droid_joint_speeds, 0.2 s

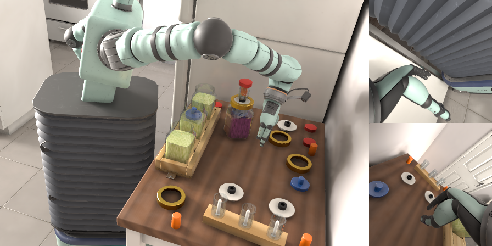R joints 121 67 -125 91 -116 117 -62, 501 -381 923, -1 1 -100, -54 -84 0, 8, tips 13 25 104, 13 54 105, 5 36 62. L joints -44 24 -6 97 96 -40 -96, 53 285 513, 0 0 -100, -65 76 0, 81, tips 13 10 103, 18 -89 104, 3 -89 105. Torso joints 181. Base. Camera 183 -1212 1521, 9 83 -55, 100 -5 8

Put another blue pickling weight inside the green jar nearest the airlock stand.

[-0.37, -0.15, 0.00, -0.64, -0.27, -0.92, -0.95, 0.90, 0.000, 0.000, 0.000, 0.000, 0.000, 0.000, 0.000, 0.000, 0.000, 0.00, 0.00, 0.00, 0.00, 0.00, 0.00, 0.00, 0.00, 0.000, 0.000, 0.000, 0.000, 0.000, 0.000, 0.000, 0.000, 0.000, 0.000, 0.000, 0.000, 0.00]
